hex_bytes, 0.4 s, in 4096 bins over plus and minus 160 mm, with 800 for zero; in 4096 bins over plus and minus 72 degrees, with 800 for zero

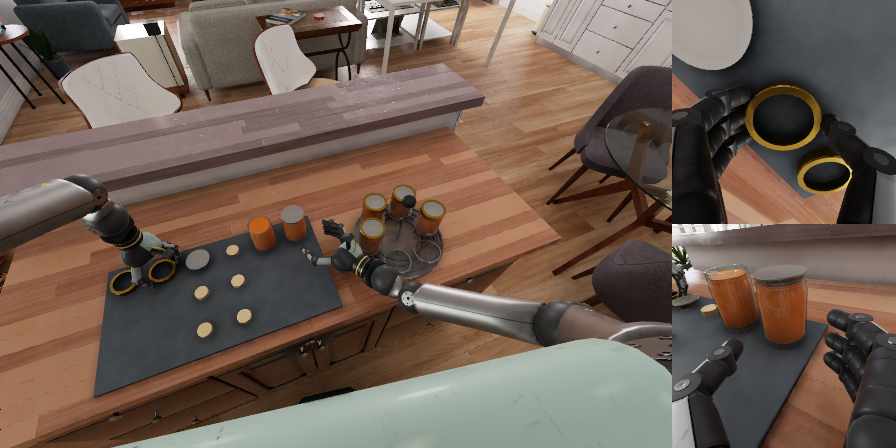R -54 675 444, -78 13 62, 62 0 78, 78, tips 0 -49 145, 23 47 147, 0 47 147, -23 47 147. L -492 709 362, 1 100 -1, -29 -1 -96, 68, tips 0 43 145, 23 -39 147, 0 -42 147, -23 -38 147. Base. Camera 738, 0 80 59, 100 0 0

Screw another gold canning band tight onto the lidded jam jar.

7EC8078718008008005F28008008008008008008008008008008008008007F680380080080097880072C7DA8008347F38008257F38008367F3800800800
